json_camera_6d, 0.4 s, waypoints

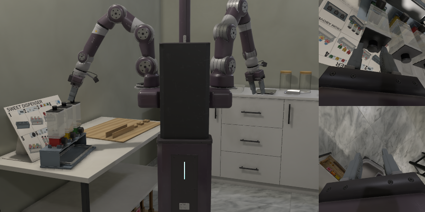R 554 -80 2007, 29 91 28, 65 3 -76, 48. L -454 -43 1860, -36 92 16, 8 20 -98, 41. Base. Camera 592, -1 -98 -19
{"right": {"position": [0.554, -0.080, 2.007], "rotation": [0.701, -0.408, 0.584, 0.650, 0.028, -0.760], "gripper": 0.048}, "left": {"position": [-0.454, -0.043, 1.860], "rotation": [0.930, 0.338, 0.143, 0.079, 0.196, -0.978], "gripper": 0.041}, "base": [0.000, 0.000, 0.000]}

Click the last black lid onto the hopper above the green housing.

{"right": {"position": [0.555, -0.080, 2.007], "rotation": [0.701, -0.408, 0.585, 0.650, 0.028, -0.760], "gripper": 0.048}, "left": {"position": [-0.421, -0.085, 1.846], "rotation": [0.931, 0.335, 0.143, 0.079, 0.196, -0.977], "gripper": 0.041}, "base": [0.000, 0.000, 0.000]}
